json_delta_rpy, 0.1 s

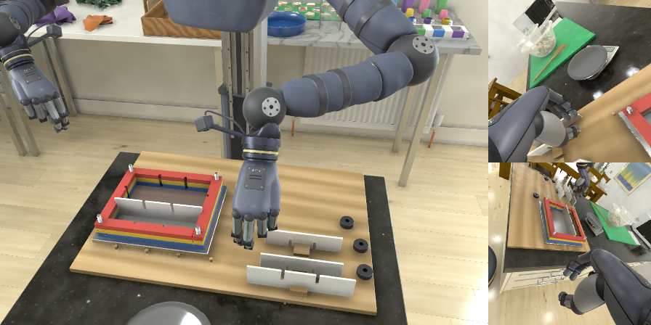R 441 -247 145, 0 1 -100, 42 91 1, 28, tips 14 25 124, 24 68 126, 7 68 125, -10 40 66, -22 39 59. L 560 274 100, 1 0 -100, -97 -22 -1, 13, tips 15 -33 124, 24 -60 126, 6 -61 125, -10 -40 66, -21 -39 59. Base. Camera 994 454 635, -72 -30 -62, -37 93 -2

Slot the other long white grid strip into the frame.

{"left": {"position": {"x": 4.5, "y": 25.4, "z": -0.9}, "rotation": {"roll": -0.1, "pitch": 0.3, "yaw": -0.6}}}
